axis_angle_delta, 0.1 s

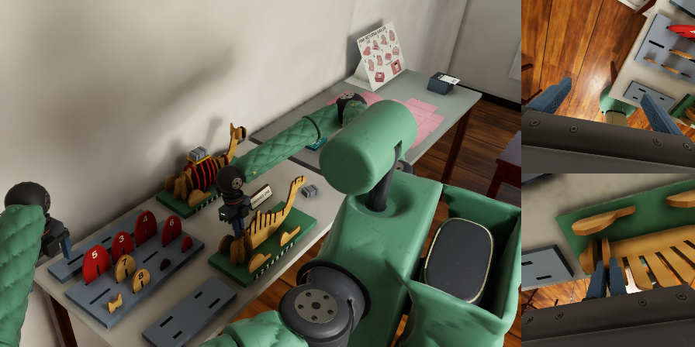R 530 -273 128, -20 3 -98, -19 -98 0, 7. L 719 307 383, 0 0 -100, 0 -100 0, 110. Base. Camera -80 812 1296, 36 -72 -59, -88 -47 4

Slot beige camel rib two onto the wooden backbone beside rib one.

right position: 0.0 0.0 -1.7; rotation: 0.39 -0.80 -0.45 0.1; gripper: 0.0
left position: 0.0 0.0 0.0
base: 0.0 0.0 0.0
